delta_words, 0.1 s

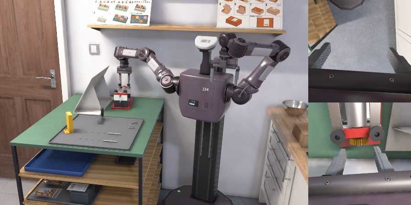R -221 631 2313, 0 100 -3, -100 0 5, 52. L 357 395 1489, 0 100 0, 88 0 -48, 110. Base. Camera 779, 1 33 95, 100 -2 0

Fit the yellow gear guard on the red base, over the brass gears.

R left 5 up 25 near 9 ccw 4 L right 0 B500500500
